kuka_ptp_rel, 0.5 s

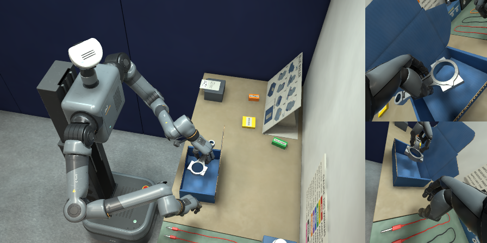R joints 9 60 -11 111 79 -66 -30, 530 -299 933, 0 0 -100, 59 80 0, 32, tips 17 23 123, 26 71 125, 6 71 125, -15 71 121. L joints 26 13 -45 105 4 -84 43, 548 -21 934, 0 0 -100, -98 22 0, 27, tips 17 -24 123, 25 -67 124, 6 -67 125, -13 -42 56. Torso joints 706. Base. Camera 709 -998 2406, -16 62 -77, 97 23 -2

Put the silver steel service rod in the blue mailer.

R: PTP_REL {A1 0.02, A2 -0.01, A3 0.03, A4 -0.08, A5 0.07, A6 -0.02, A7 -0.07}
R: GRIP(31.9)
L: PTP_REL {A1 7.33, A2 -1.42, A3 -5.66, A4 -7.44, A5 0.54, A6 0.10, A7 10.93}
L: GRIP(12.2)
